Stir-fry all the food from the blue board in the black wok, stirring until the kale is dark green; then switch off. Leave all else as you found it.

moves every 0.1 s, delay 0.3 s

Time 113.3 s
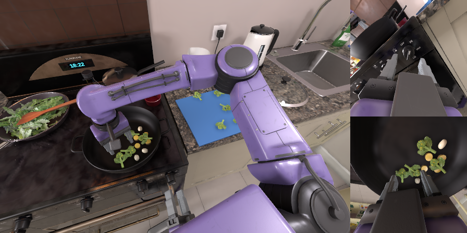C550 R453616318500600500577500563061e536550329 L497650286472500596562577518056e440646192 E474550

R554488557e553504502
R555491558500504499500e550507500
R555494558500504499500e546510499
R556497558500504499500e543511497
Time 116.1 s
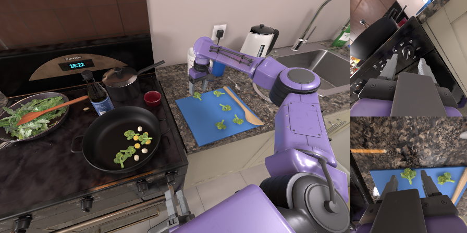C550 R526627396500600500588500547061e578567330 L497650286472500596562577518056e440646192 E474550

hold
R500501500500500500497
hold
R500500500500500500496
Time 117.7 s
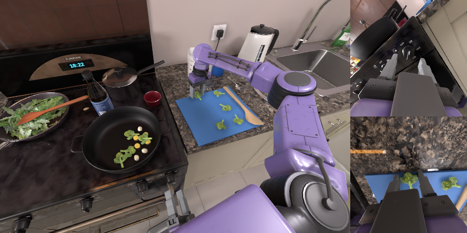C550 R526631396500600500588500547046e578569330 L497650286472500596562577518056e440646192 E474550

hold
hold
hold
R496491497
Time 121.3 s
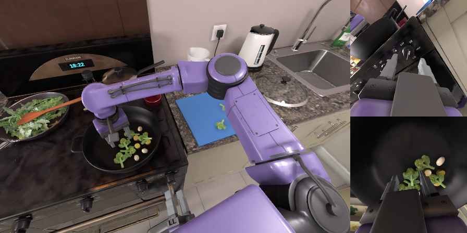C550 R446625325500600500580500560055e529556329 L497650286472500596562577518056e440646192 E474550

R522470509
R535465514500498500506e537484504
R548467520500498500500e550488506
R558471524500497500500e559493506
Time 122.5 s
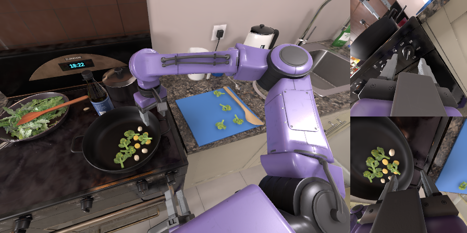C550 R484609341499600500576500564061e568552330 L497650286472500596562577518056e440646192 E474550

R571506529
R571508529499497499500
R571510530
R571511530500497500500
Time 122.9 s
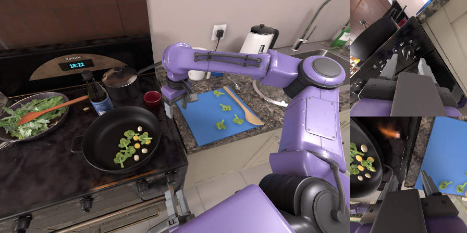C550 R505609350500600501575500566061e586558325 L497650286472500596562577518056e440646192 E474550

R571513530
R570514529500497500500
R570516529500498499500
R568518528500498499500
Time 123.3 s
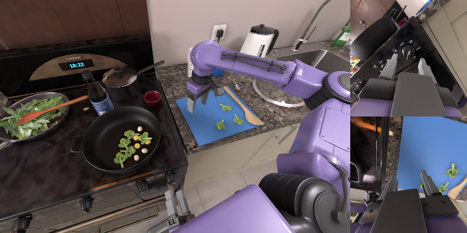C550 R526612359499600500573501568061e599564317 L497650286472500596562577518056e440646192 E474550

R564520526500498499500
R558521524500497499500
R548519519
R537516515
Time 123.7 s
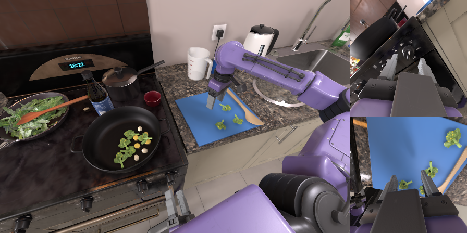C550 R546617367499600500571501570061e607569309 L497650286472500596562577518056e440646192 E474550

R523511509
hold
hold
hold
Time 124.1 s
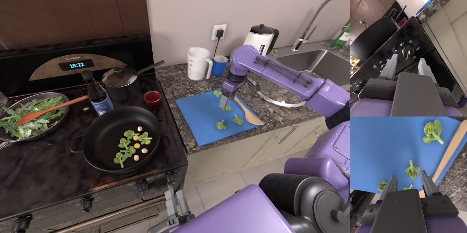C550 R559622372500600499570501572061e610572306 L497650286472500596562577518056e440646192 E474550

hold
R500509500
R500518500
R500524500500501500500
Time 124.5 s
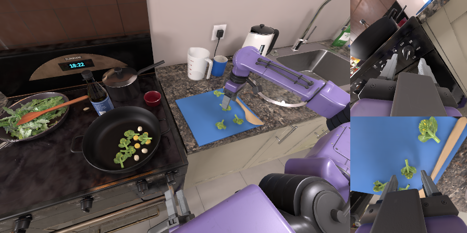C550 R560623373500600500570500572061e610572306 L497650286472500596562577518056e440646192 E474550

R500523500
R500517500
hold
hold
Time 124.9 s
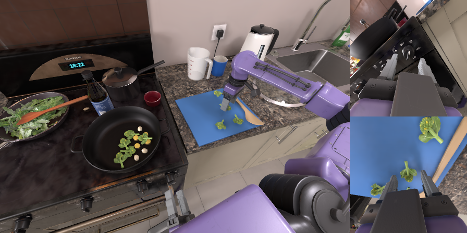C550 R560629373500600499570500571061e610572306 L497650286472500596562577518056e440646192 E474550

R500501500501500500497
hold
hold
R500500500500500500497
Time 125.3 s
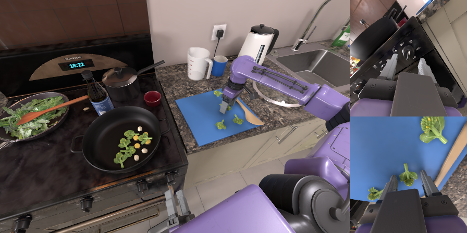C550 R560631373500600500570500571060e610573306 L497650286472500596562577518056e440646192 E474550

hold
R500500500500500500497
hold
R500499500500500500497
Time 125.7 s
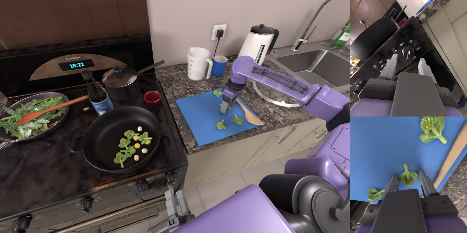C550 R560631373500600500570500571055e610573305 L497650286472500596562577518056e440646192 E474550

hold
R500499500500500500497
hold
R500500500500500500497
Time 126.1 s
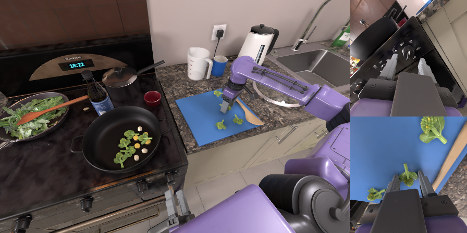C550 R560631373500600500570500571049e610573305 L497650286472500596562577518056e440646192 E474550

hold
hold
hold
hold
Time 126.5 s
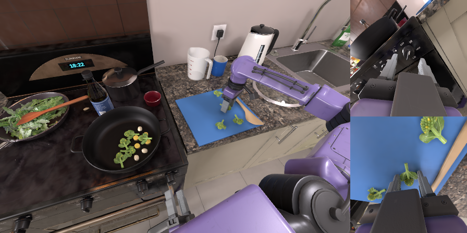C550 R560631373500600500570500571045e610573305 L497650286472500596562577518056e440646192 E474550

R495491498500502500500
R489481497500503500500
R478467494500506500500
R467458491500508500500
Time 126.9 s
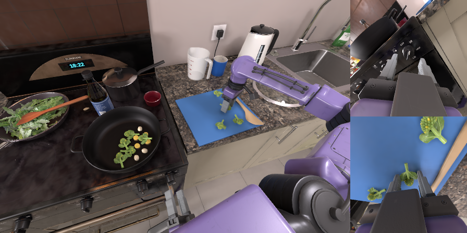C550 R560631373500600500571500571044e610573305 L497650286472500596562577518056e440646192 E474550

R457455488500510500500e487489516
R449456486500510500500
R442461484499510500500
R438466482499510500500
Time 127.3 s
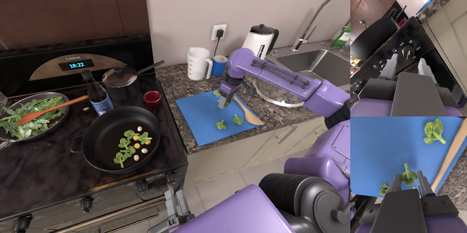C550 R552620371500600500576500566044e608570308 L497650286472500596562577518056e440646192 E474550

R434471481499510500500
R433475480500511500500
R431480480500511500500
R430485480500511500500e458477524
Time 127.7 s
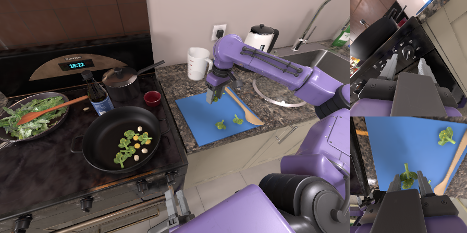C550 R535609366500600500582500557044e601565315 L497650286472500596562577518056e440646192 E474550

R429489480500511500500e455479523
R429493480500510501500
R428497480500510501500
R428501480500510501500e445483517
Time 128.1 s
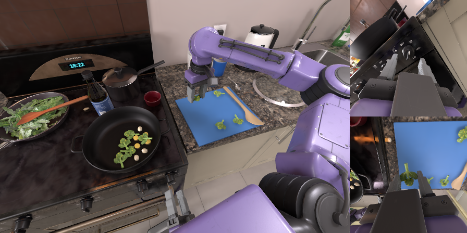C550 R514604360501600500588499548044e589557323 L497650286472500596562577518056e440646192 E474550

R428505480500511501500e442486515
R429508480500511501500e441490513
R429513480500511501500e439494510
R431518481500510501500e438497507
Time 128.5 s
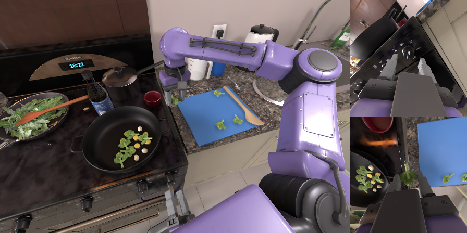C550 R493604354501600500593499538044e573551328 L497650286472500596562577518056e440646192 E474550

R432524481500510500500e439502504
R435529482500510500500e440507502
R442535484500510501500e445512501
R452539487501510501500e454516500
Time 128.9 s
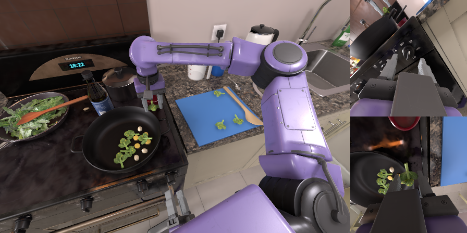C550 R472608348501600500596499527044e554550331 L497650286472500596562577518056e440646192 E474550

R465539491501509501500
R478534495501508501511
R488524498
hold
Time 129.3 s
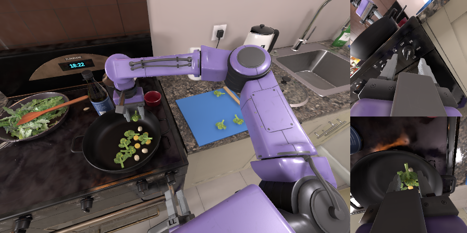C550 R457619344501600500598499517044e539553331 L497650286472500596562577518056e440646192 E474550

R498506500
hold
hold
hold
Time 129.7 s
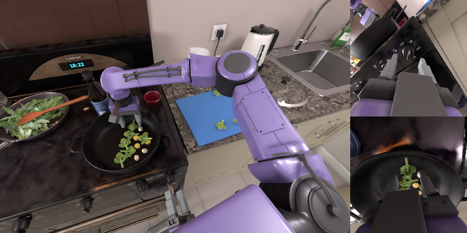C550 R453624343500600500599500513055e535556331 L497650286472500596562577518056e440646192 E474550

R504490500500502500500
R509479500500504500500
R521467500500507500500e522482499
R534462501500509500506
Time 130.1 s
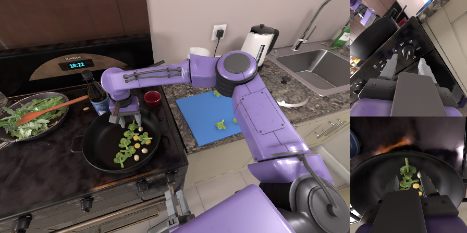C550 R454624343500600500599500513055e536556331 L497650286472500596562577518056e440646192 E474550

R548463502500511500500
R558468502499512500500e558481496
R566476502499513500500e564486494
R569483501499513500500e567493492
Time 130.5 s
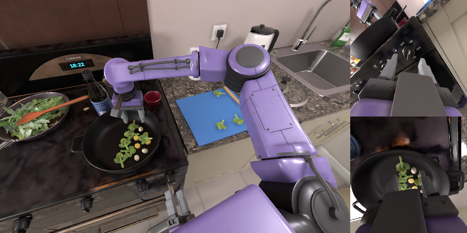C550 R461615344500600501600500505061e544550330 L497650286472500596562577518056e440646192 E474550

R572489501499513499500e568497488
R573494501500513499500e568504485
R573499501499513499500e568509482
R573503502500513499500e567515479
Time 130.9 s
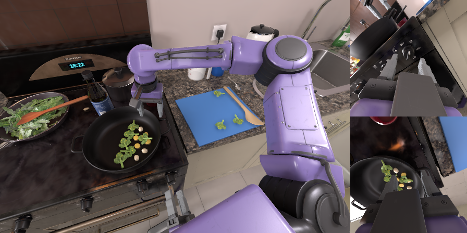C550 R481608344499600500600501491061e564546328 L497650286472500596562577518056e440646192 E474550

R573506502499513499500e565520476
R573509502499512499500
R572512501499512499500
R571515501500512499500
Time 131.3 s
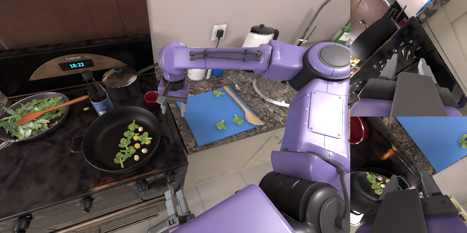C550 R503608345499600501598501478061e584550323 L497650286472500596562577518056e440646192 E474550

R571519501500513499500
R569522501500513499500
R565525502499513499500
R558527501499512499500
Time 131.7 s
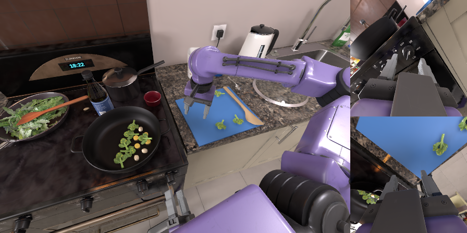C550 R524612346499600500594501466061e602559313 L497650286472500596562577518056e440646192 E474550

R547527501500511499500
R536524501500509499500
R523517501
hold
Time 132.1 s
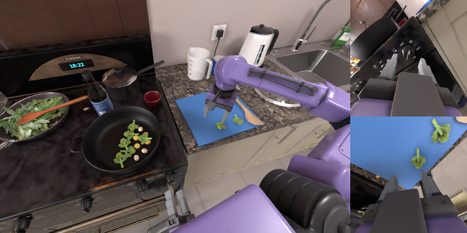C550 R542619346499600500589501454061e613573302 L497650286472500596562577518056e440646192 E474550

R505504500
hold
hold
hold
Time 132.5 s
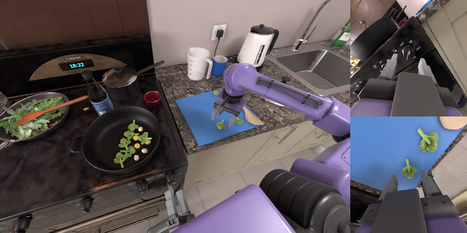C550 R548623347500600500587500450061e615578298 L497650286472500596562577518056e440646192 E474550

R500509500
R500518500
R500524500
R500523500
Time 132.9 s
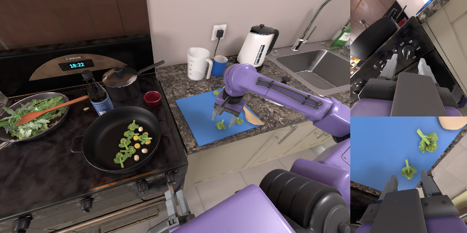C550 R548624347500600500587500450061e615578298 L497650286472500596562577518056e440646192 E474550

R501517500
hold
hold
R500501499500500500497
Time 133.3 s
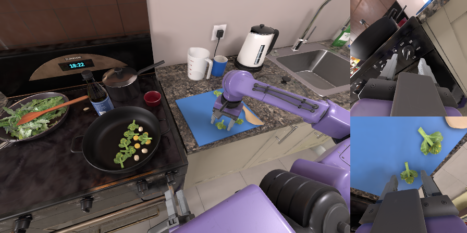C550 R548630346500600500587500450061e616579297 L497650286472500596562577518056e440646192 E474550

R499500499500500500496
R499500499500500500497
hold
R500500500500500500497
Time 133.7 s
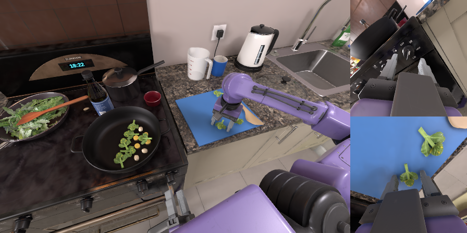C550 R548631346500600500587500450057e616579297 L497650286472500596562577518056e440646192 E474550

hold
R500500500500500500497
hold
R500500500500500500497
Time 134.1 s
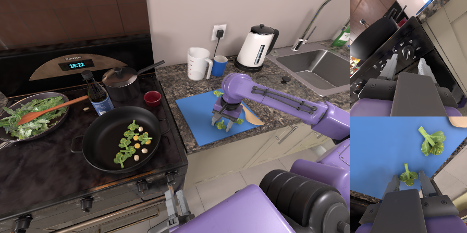C550 R548631346500600500587500450052e616579297 L497650286472500596562577518056e440646192 E474550

hold
R500500500500500500497
hold
hold
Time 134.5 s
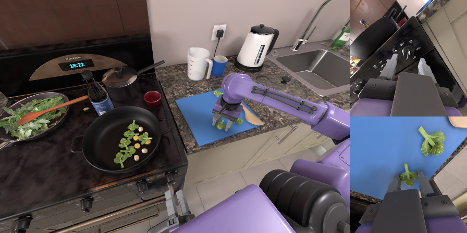C550 R548631346500600500587500450046e616579297 L497650286472500596562577518056e440646192 E474550

hold
R495491498500497500500
R489480496500494500500
R478468492500489500500
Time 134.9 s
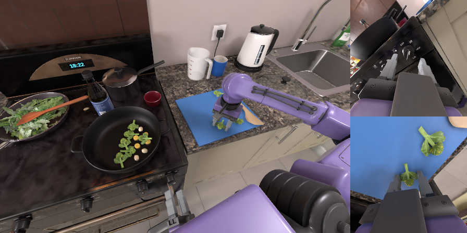C550 R548631346500600500587500450044e616579297 L497650286472500596562577518056e440646192 E474550

R468459488500485500500
R457457484500482500500
R450458481500480500500
R444463478500480500500e470457532
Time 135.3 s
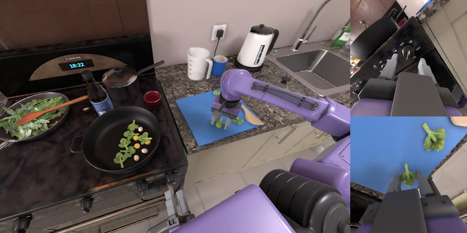C550 R543624345500600500590500457045e614575300 L497650286472500596562577518056e440646192 E474550

R440468476500480500500
R436474475500480500500
R434479474499480501500
R432484474499480501500e446461530
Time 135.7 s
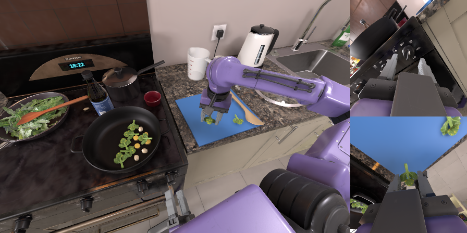C550 R528612339501600501597500477045e606562309 L497650286472500596562577518056e440646192 E474550

R431489474499480501500e442467528
R431494474500479501500e438473526
R430500474500479501500e435478524
R431505474500479501500e433484521
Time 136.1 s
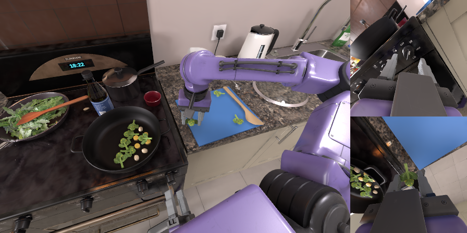C550 R508607331501600500600499497045e591550318 L497650286472500596562577518056e440646192 E474550

R431511474500480501500e431491519
R433519474500480501500e431499517
R436526476500480501500e433507515
R444534479500480501500
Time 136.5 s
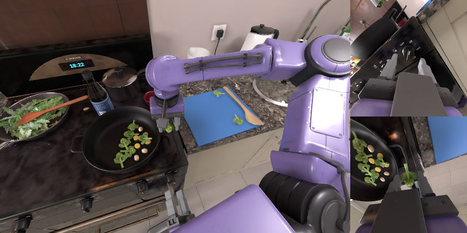C550 R488607324501600500598499518045e571543325 L497650286472500596562577518056e440646192 E474550

R453539483500480501500
R467539488500482501500
R479535492500486502511
R489524496500491502500e488519506
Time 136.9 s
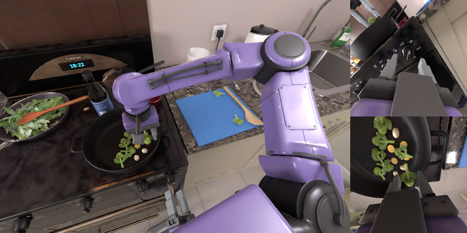C550 R470616317501600500592499538045e552546329 L497650286472500596562577518056e440646192 E474550

R495514499500495501500e495512504
hold
hold
hold
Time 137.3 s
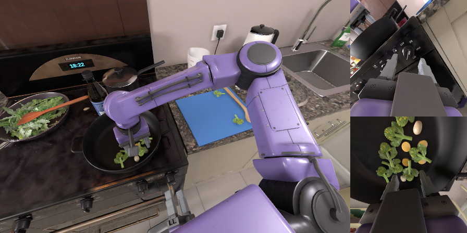C550 R465624315500600500587500549056e546551331 L497650286472500596562577518056e440646192 E474550

hold
hold
R502490502500498500500
R506479505500495500500
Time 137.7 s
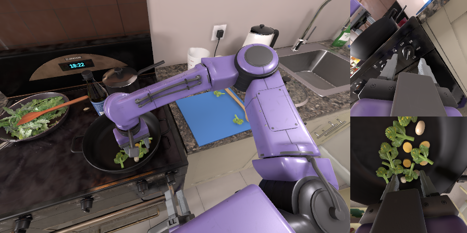C550 R465625315500600500587500550056e545552331 L497650286472500596562577518056e440646192 E474550

R514467513500491500500
R524461522500487500505e533492498
R535462533500485500500e544498498
R544468541500484500500e551505498
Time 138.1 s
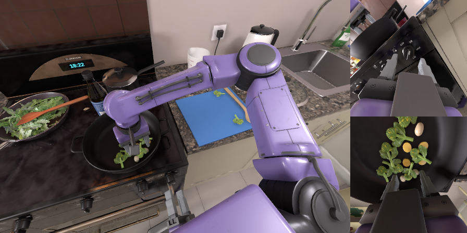C550 R466620316500600500585500553056e548550330 L497650286472500596562577518056e440646192 E474550

R550476547500483500500e554511497
R553484550500483500500
R555491551500483500500
R556497552500483499500
